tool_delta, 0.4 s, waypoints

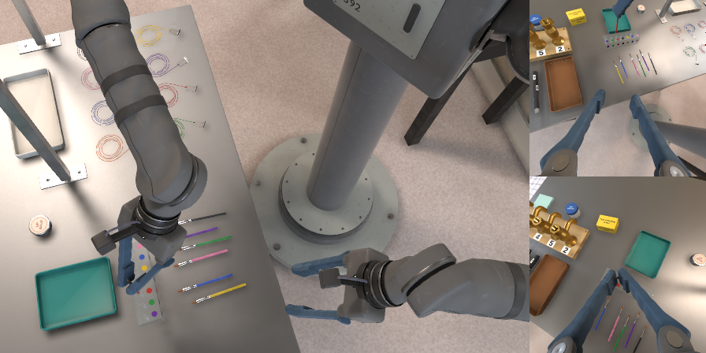R -188 902 182, -34 84 -42, -78 0 63, 4. L 94 875 165, -59 80 10, 16 0 99, 50. Camera 1039, 4 92 39, 100 -4 0

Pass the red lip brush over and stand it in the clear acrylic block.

R498500503500498500496 L500500500
